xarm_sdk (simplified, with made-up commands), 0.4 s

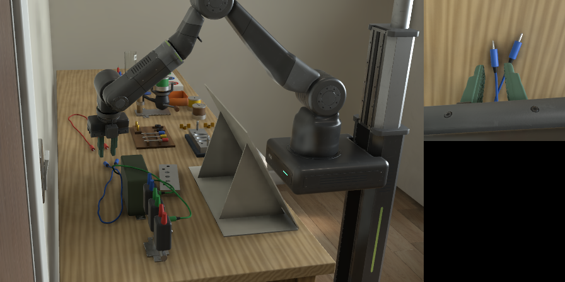R 674 -118 55, 4 -24 -97, -98 -19 1, 26. Base. Camera 787 1460 692, -25 -90 -36, -97 25 4
arm.set_servo_cartesian([674.0, -118.2, 54.6, 179.6, -13.8, -78.7])
arm.set_gripper_position(197)
base.move(0.0, 0.0, 0.0)

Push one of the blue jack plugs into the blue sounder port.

arm.set_servo_cartesian([677.2, -126.5, 18.1, 179.8, -13.9, -78.8])
arm.set_gripper_position(158)
base.move(0.2, 0.0, 0.0)
